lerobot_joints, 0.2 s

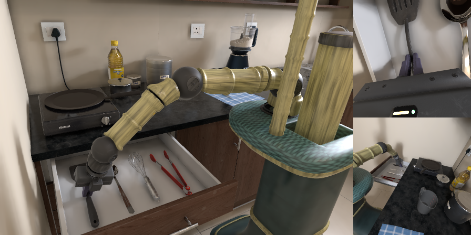R joints -80 80 13 51 130 -41 119, 196 703 21, 35 24 -90, 0 -97 -26, 8. Torso joints 674. Camera -504 775 620, 78 -45 -43, -48 -88 4
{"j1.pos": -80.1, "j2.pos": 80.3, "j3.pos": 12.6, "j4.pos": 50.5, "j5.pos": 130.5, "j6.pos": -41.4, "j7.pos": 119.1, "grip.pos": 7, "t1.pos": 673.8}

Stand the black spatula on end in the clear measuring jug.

{"j1.pos": -82.1, "j2.pos": 78.2, "j3.pos": 12.7, "j4.pos": 52.4, "j5.pos": 130.4, "j6.pos": -42.6, "j7.pos": 121.2, "grip.pos": 0, "t1.pos": 673.9}
